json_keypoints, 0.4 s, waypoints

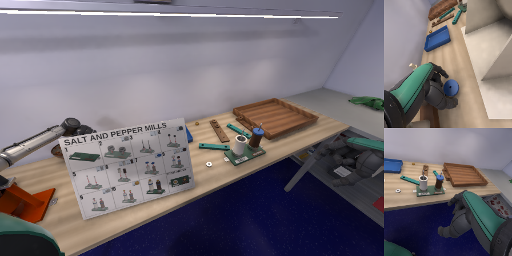R 402 -283 210, 0 33 -94, 100 0 0, 44, tips 15 7 124, 15 87 125, 6 44 74, -10 40 66, -21 39 59. L 452 483 22, -12 -12 -99, -73 69 0, 41, tips 15 -8 124, 15 -85 126, 6 -43 74, -10 -40 66, -22 -39 59. Base. Camera 123 20 507, 77 19 -61, 22 -98 -2
{"right": {"points": [402.3, -322.5, 322.9, 369.8, -282.6, 209.9, 433.6, -282.4, 209.6], "thumb": [15.1, 6.6, 124.3], "index": [14.9, 87.1, 125.3], "middle": [6.5, 43.6, 74.1], "ring": [-9.7, 40.0, 66.0], "little": [-21.0, 39.2, 59.4]}, "left": {"points": [466.4, 497.4, 140.3, 429.7, 503.6, 22.2, 474.2, 461.7, 22.0], "thumb": [15.0, -8.2, 124.0], "index": [15.3, -85.1, 125.5], "middle": [6.4, -43.5, 74.0], "ring": [-9.9, -40.3, 66.0], "little": [-21.6, -39.3, 59.4]}, "base": [0.0, 0.0, 0.000]}

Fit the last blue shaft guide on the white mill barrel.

{"right": {"points": [402.3, -322.5, 322.9, 369.9, -282.7, 209.9, 433.5, -282.5, 209.6], "thumb": [15.1, 6.9, 124.3], "index": [14.9, 87.4, 125.3], "middle": [5.7, 43.2, 74.3], "ring": [-9.7, 40.0, 66.2], "little": [-21.4, 39.2, 59.0]}, "left": {"points": [466.1, 497.0, 137.2, 431.8, 501.2, 19.0, 471.8, 463.5, 18.8], "thumb": [15.0, -13.2, 124.0], "index": [15.3, -80.1, 125.5], "middle": [6.4, -43.5, 74.1], "ring": [-9.9, -40.2, 65.6], "little": [-21.1, -39.4, 59.5]}, "base": [0.1, -0.1, 0.000]}
